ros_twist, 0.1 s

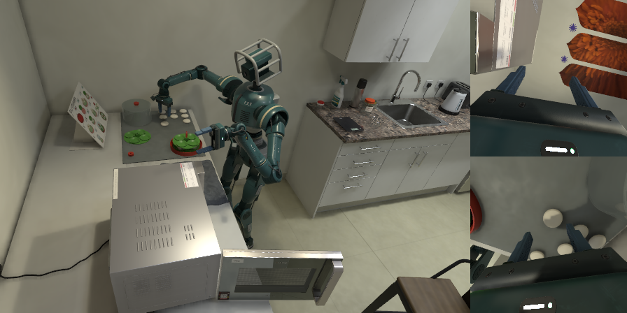R 371 -508 1014, -1 1 -100, 40 -92 -1, 68. L 560 291 1309, 100 -2 -9, 9 -2 100, 88. Base. Camera 1120 1242 2056, -51 -63 -59, -82 56 11

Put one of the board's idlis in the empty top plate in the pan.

right_twist: {linear: {x: -0.003, y: -0.014, z: -0.110}, angular: {x: 0.00, y: 0.00, z: 0.00}}
right_gripper: {position: 0.068}
left_twist: {linear: {x: 0.000, y: 0.000, z: 0.000}, angular: {x: 0.00, y: 0.00, z: 0.00}}
left_gripper: {position: 0.088}
cmd_vel: {linear: {x: 0.000, y: 0.000}, angular: {z: 0.00}}
